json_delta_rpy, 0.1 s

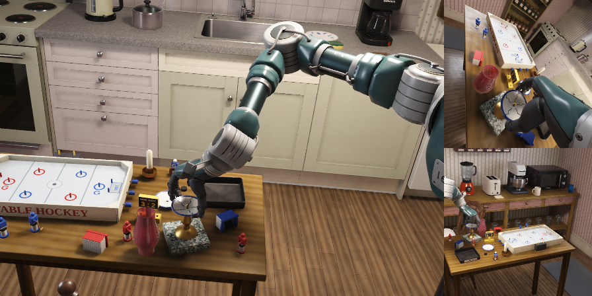R 479 -349 112, 1 0 -100, 44 -90 0, 71, tips 15 4 125, 24 90 126, 6 89 125, -10 40 65, -21 39 59. Camera 743 473 770, -33 -80 -50, -94 34 7

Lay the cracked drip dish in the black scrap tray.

{"arm": {"grip": 0.57}}
